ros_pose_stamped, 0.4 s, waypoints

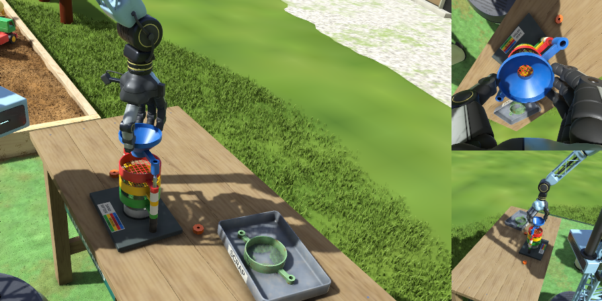R 393 406 1041, 0 4 -100, -29 96 3, 104, tips 0 -66 175, 30 53 178, 0 61 178, -30 54 178. Base. Camera 1096 -392 1652, -41 75 -52, 83 54 12
pose: {position: {x: 0.3926, y: 0.4061, z: 1.0408}, orientation: {x: -0.148, y: 0.989, z: 0.017, w: 0.004}}
gripper: {position: 0.1042}
thumb: {thumb_x: 0.0000, thumb_y: -0.0663, thumb_z: 0.1754}
index: {index_x: 0.0303, index_y: 0.0533, index_z: 0.1776}
middle: {middle_x: 0.0000, middle_y: 0.0613, middle_z: 0.1778}
ring: {ring_x: -0.0303, ring_y: 0.0536, ring_z: 0.1778}
base: {forward: 0.0000, left: 0.0000, turn_left: 0.000}

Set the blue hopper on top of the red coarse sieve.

pose: {position: {x: 0.3924, y: 0.4059, z: 1.0268}, orientation: {x: -0.148, y: 0.989, z: 0.017, w: 0.004}}
gripper: {position: 0.0894}
thumb: {thumb_x: 0.0000, thumb_y: -0.0438, thumb_z: 0.1755}
index: {index_x: 0.0303, index_y: 0.0413, index_z: 0.1771}
middle: {middle_x: 0.0000, middle_y: 0.0482, middle_z: 0.1781}
ring: {ring_x: -0.0303, ring_y: 0.0426, ring_z: 0.1771}
